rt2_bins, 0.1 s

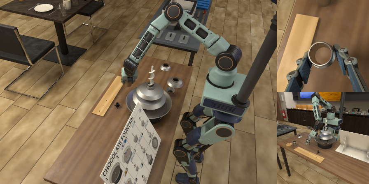R 583 -9 800, 24 -44 -87, -88 -48 0, 49. Base. Camera 166 1033 1777, 22 -69 -69, -94 -34 4

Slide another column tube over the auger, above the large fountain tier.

0 123 132 147 128 128 118 182 128 128 128
